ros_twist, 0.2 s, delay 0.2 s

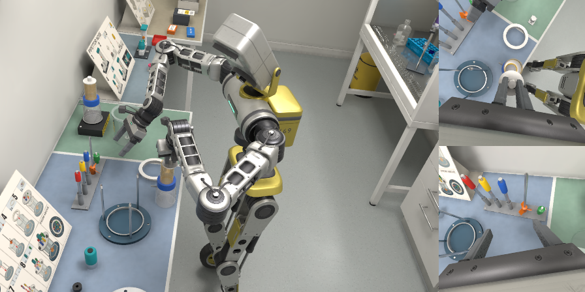R 490 -138 975, 61 9 -79, 15 -99 0, 86. L 328 53 1054, 3 -37 -93, -100 -7 0, 17. Base. Camera 554 1146 2048, -27 -73 -63, -96 25 12

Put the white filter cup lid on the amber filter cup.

right_twist: {linear: {x: 0.000, y: 0.000, z: 0.000}, angular: {x: 0.00, y: 0.00, z: 0.00}}
right_gripper: {position: 0.086}
left_twist: {linear: {x: -0.001, y: 0.000, z: -0.003}, angular: {x: 0.00, y: 0.00, z: 0.00}}
left_gripper: {position: 0.013}
cmd_vel: {linear: {x: 0.000, y: 0.000}, angular: {z: 0.00}}
